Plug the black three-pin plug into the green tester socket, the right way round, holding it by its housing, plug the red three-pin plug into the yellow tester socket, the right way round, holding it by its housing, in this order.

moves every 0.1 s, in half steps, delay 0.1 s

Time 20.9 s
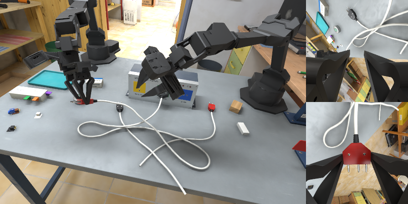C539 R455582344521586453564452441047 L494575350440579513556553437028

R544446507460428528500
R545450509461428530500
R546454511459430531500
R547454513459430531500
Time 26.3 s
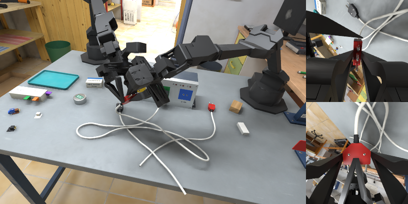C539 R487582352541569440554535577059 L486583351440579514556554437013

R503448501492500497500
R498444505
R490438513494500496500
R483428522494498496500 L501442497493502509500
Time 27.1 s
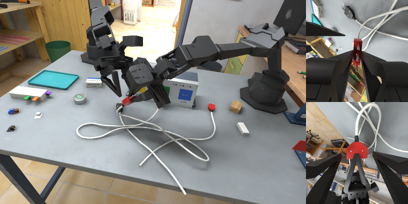C539 R484579356544572446549531581062 L487583351440579513550549429013

R481480486524444475500 L539478501437548511500
R480488484524434466500 L533480510432550514500
R477484488518432460500 L514474522432546518500
R476484495510434457500 L490462533436538523500
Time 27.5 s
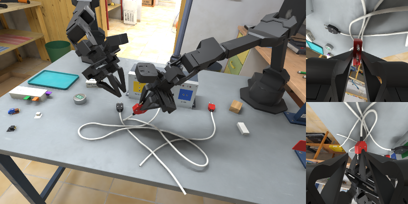C539 R481579355565571474522515596030 L493587350440580503525522406013

R480484504505442461500 L471444534445528528500
R489484509500456470500 L463432531457518527500
R499486509500470478500 L470432521469510524500
R509490507 L482436508479504518500
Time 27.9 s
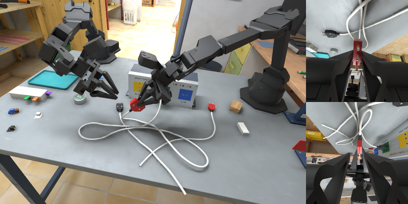C539 R477580355582558500495508600028 L490587356433573492508497400013

R513490505
R510486502496498495500
R509484501
L490430496493500514500
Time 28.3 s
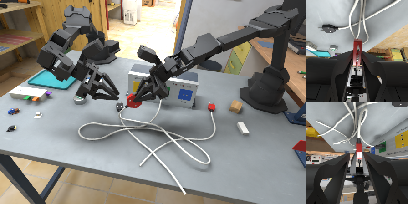C539 R478581356583555504490507599028 L489588357432572490507493401013

hold
hold
R512470502495502498500 L492434497
R515462504492502497500
R525466507494504496500
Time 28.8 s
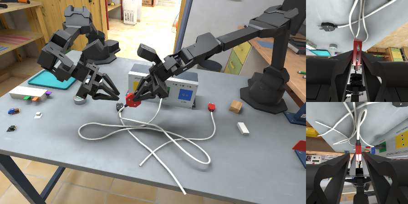C539 R478582356584555504491507599028 L489587357431572489507492401013

R532468508494504496500
R537486506497504497500
R541506504499502498500
R543506503
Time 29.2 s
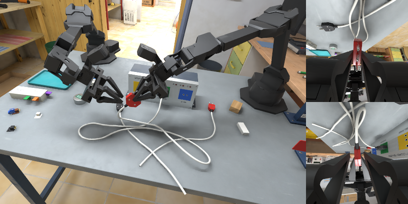C539 R482585357584555503493504600028 L489587357431572489507492401013

R540504502
R531504502
R522498501
hold
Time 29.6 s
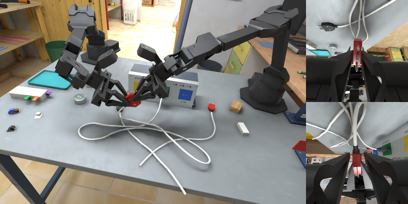C539 R487588358584555503493504600028 L489587357431572489507492401013

hold
hold
R502482499496500495500
R500478500
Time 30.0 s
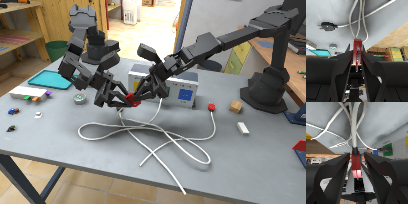C539 R489589358584555503493504600028 L489587357431572489507492401013

R500476500494500496500
hold
hold
hold
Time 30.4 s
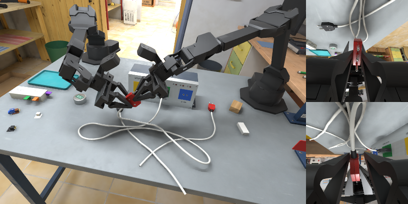C539 R489590358584554504493504600028 L489587357431572489507492401013

R500466496494502496472
hold
hold
R501466497
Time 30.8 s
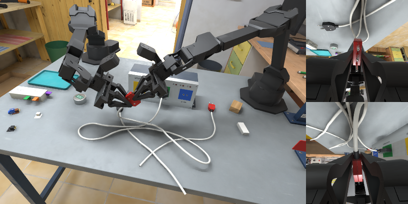C539 R488590358584554504493504600014 L489587358431572490507492401013

hold
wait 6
L496438491494498511515
hold
hold
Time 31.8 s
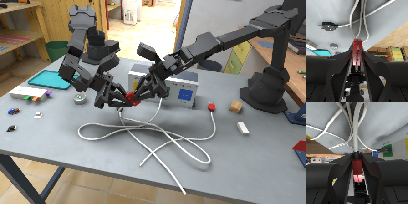C539 R488590358584554504493504600013 L489587357431572489507492401023

hold
L497436493
L503434492497498512500
R502464499493500499500 L512428493
R504458505492496501500 L526422495498498510500
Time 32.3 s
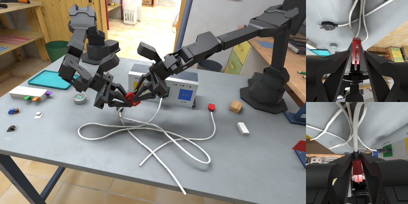C539 R488590358584554504493504600013 L489586357431571489507491401028

R505460517489490505500 L538422488
R508468534486478513500 L552422474499492507500
R509478553480464519500 L561430444497486508500
R508490569475450528500 L570440409497478508500
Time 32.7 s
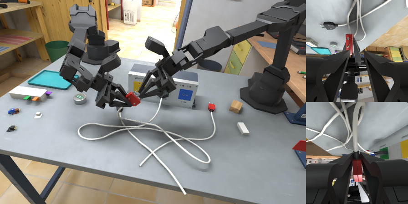C539 R488592361581558508487505599013 L495581355431571488509492401028

R505502574471438534500 L572458382496474506500
R500510567470430537500 L564478370497474503500
R499510555466426538500 L552488382499478503500
R500500535463426535500 L538488410499484503500
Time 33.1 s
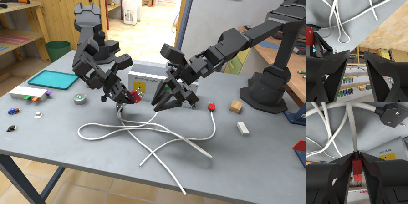C539 R488598373563574525452511587013 L506580338433572479522492403028

R503502523462426534500 L521488443498490505500
R506498515462426534500 L507482471
R509494511464426533500
R511492515469428535500
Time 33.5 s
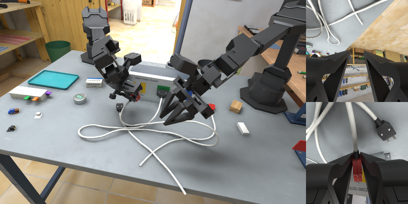C539 R488601377535589530418513556013 L511581328435571475527492404028

R512486519477438532500
R510472519481452526500
R507464517486468517500
R503466507489482509500
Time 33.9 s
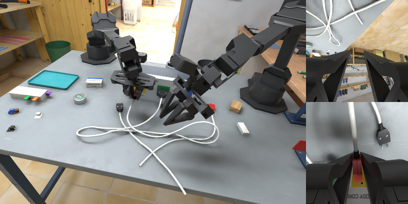C539 R490601381509596527403502523013 L510581328434571476527492404028

R503464501490492502500
R501462497
hold
hold
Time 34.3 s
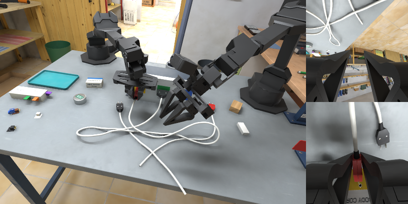C539 R490603382504596527402499519013 L510581328434571476528492404028

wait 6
R506454498
R504454500
R503454503
R504454505
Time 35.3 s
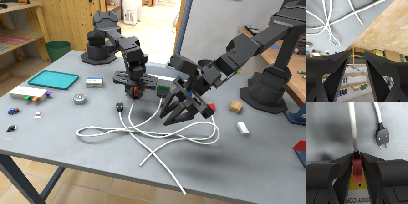C539 R490603382504596526402499519013 L510581328434571476528492404028

R506456504
R508456503
hold
hold
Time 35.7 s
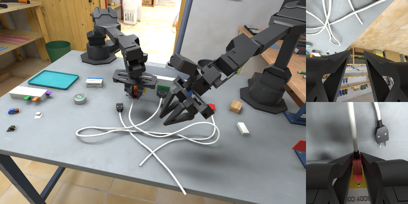C539 R490602383504596526402499519013 L510581328434571476528492404028

hold
hold
R506456498489498494500
R507456501
R508456503
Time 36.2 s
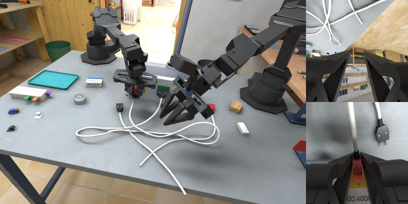C539 R490602384504596526402499519013 L510581328434571476528492404028

R510456504
R513458505
R516458506491498495500
R521458508493496494500
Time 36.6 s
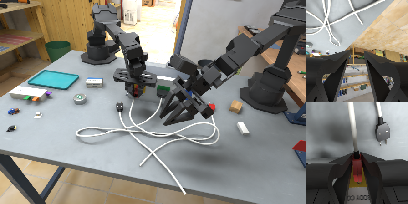C539 R490602385504597525402499518013 L510581328434571476528492404028

R526458515494494496500
R535456522496492495500
R544456531498490494500
R547456534498490494500
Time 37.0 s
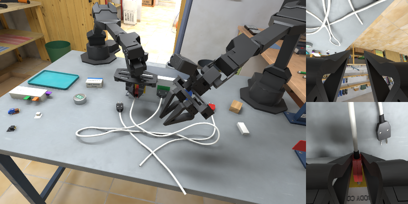C539 R490602386503597526402499517013 L510581328434571476528492404028

R549456538
R550456542498490494500
R553456543
R552456541
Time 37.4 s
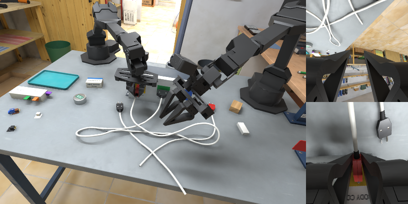C539 R490603387503596527402498517013 L510581328434571476528492404028

hold
hold
hold
R554466540498488496500
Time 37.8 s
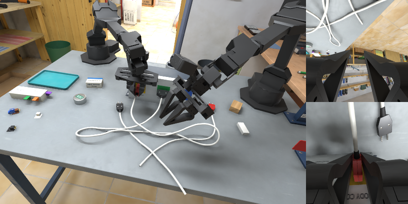C539 R491602388502596527402498517013 L510581328434571476528492404028

R558474549501486497500
R571480565506482498500
R588488584511476500500
R603498604518470501500
R613506617522466501500
R608508606519470498500
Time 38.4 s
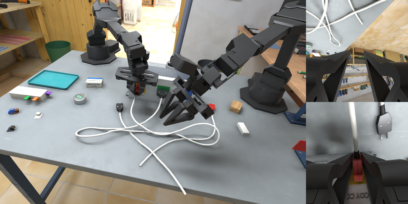C539 R490603389501596528402496517013 L510581328434571476528492404028

R602504596516474497500
R613476606508470494500
R621450616504466494500
R609444602501470493500
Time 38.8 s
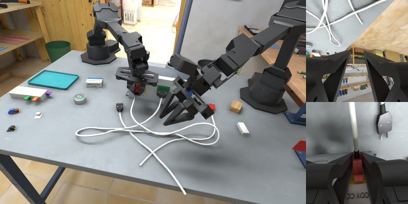C539 R491603389501596529402496517013 L510581328434571476528492404028

R593448580499474494500
R503478497497500497500 L497472497
hold
R503480497497500497500
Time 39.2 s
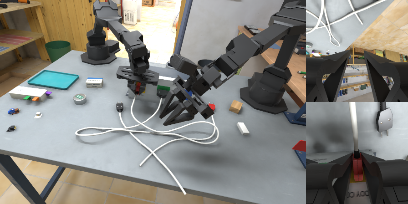C539 R491602390500596529402495517013 L510581329434571476528493404028

hold
L497470497496500506500
hold
hold
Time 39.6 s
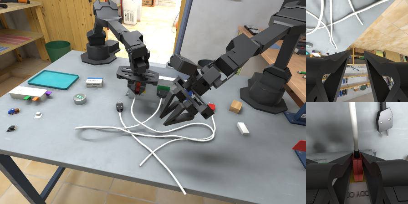C539 R491602390500596529402495517013 L511581329435572476527493404028

R501478493
R489476485494504496500
R476474475492506497500
R473474472
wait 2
R487474484492504497500 L497472497496500506538
R498474494494500496500
R500472496
R500474496495500498520 L498472496
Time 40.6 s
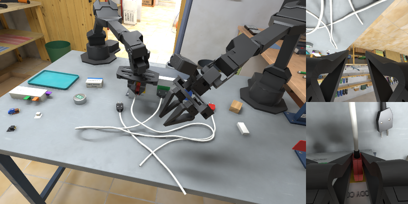C539 R491602390500596529402495517013 L510581329434571476527493404038

R499476494497500499500
R499476492
R499464487
R497454484
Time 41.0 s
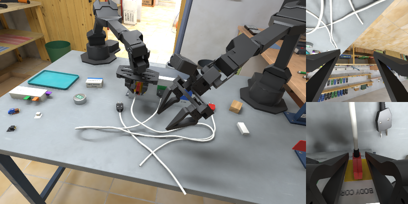C539 R491601390500596529401495516033 L510581329434571476527493404066

R491432478497502497500
R481414476497504497533
R463388474491508495500
R446370475486512493500
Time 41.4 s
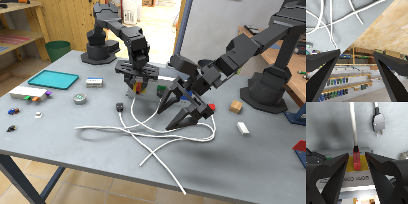C539 R490594388500596529401495516036 L510581329434571476527493404066

R431368482486516493500
R425364486483516492500
R434378493483514492500
R452402499486510493500
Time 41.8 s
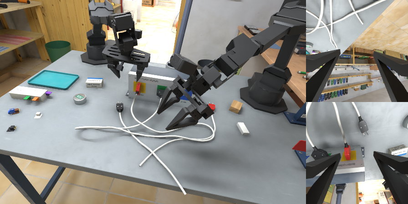C539 R481580385503597526403497523066 L510581329434571476527493404066

R473432503
hold
hold
R498460505
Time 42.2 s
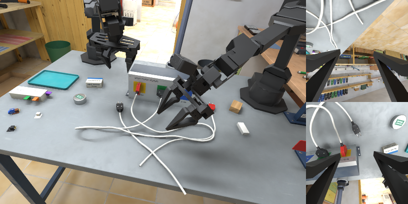C539 R474573384506597523404499528066 L510581329434571476527493404066

hold
hold
hold
hold
hold
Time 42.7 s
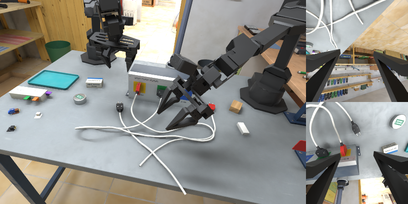C539 R474573384506597523404499528066 L510581329434571476527493404066

hold
hold
hold
hold
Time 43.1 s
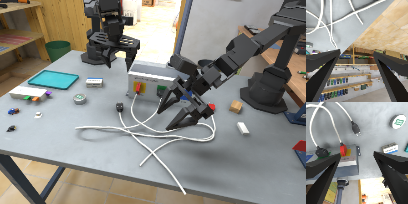C539 R474573384506597523404499528066 L510581329434571476527493404066

hold
hold
hold
hold
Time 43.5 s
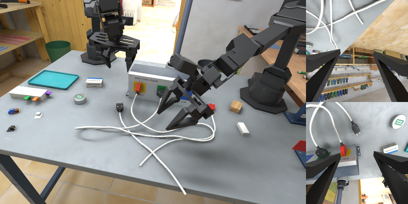C539 R474573384506597523404499528066 L510581329434571476527493404066

done
